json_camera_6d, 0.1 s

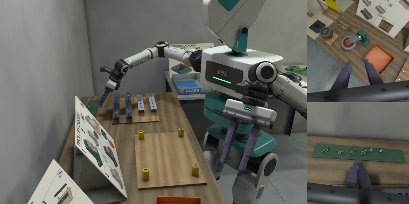R -304 5 1562, -51 78 37, 1 -42 91, 6. L 220 167 743, -31 95 0, -77 -25 59, 43. Base. Camera 728, -2 -91 -41
{"right": {"position": [-0.304, 0.005, 1.562], "rotation": [-0.861, -0.466, -0.201, 0.014, -0.418, 0.908], "gripper": 0.006}, "left": {"position": [0.220, 0.167, 0.743], "rotation": [-0.561, -0.179, -0.808, -0.769, -0.248, 0.589], "gripper": 0.043}, "base": [0.000, 0.000, 0.000]}

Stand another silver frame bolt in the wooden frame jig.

{"right": {"position": [-0.279, 0.020, 1.515], "rotation": [-0.860, -0.428, -0.277, -0.090, -0.406, 0.909], "gripper": 0.000}, "left": {"position": [0.220, 0.167, 0.743], "rotation": [-0.560, -0.180, -0.808, -0.769, -0.249, 0.589], "gripper": 0.043}, "base": [0.000, 0.000, 0.000]}
